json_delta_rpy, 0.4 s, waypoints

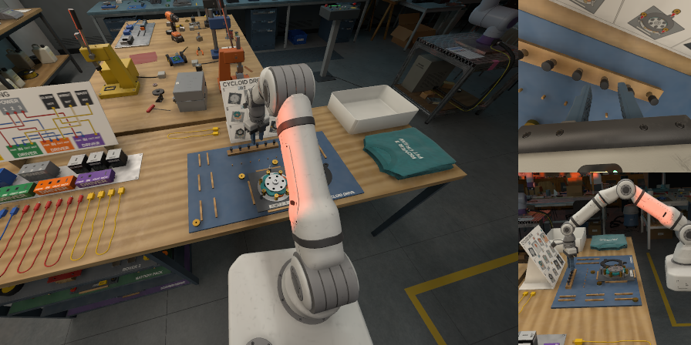R 696 72 75, 0 0 -100, 54 -84 0, 36. Base. Head -6 52. Camera -1 142 708, 61 -7 -79, -11 -99 0

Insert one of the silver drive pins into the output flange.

{"arm": {"position": {"x": -0.4, "y": 0.0, "z": -23.6}, "rotation": {"roll": 0.0, "pitch": 0.2, "yaw": -0.7}}, "base": {"forward": -0.2, "left": 0.0, "turn_left": 0.0}, "head": {"pan": -0.7, "tilt": -0.1}}
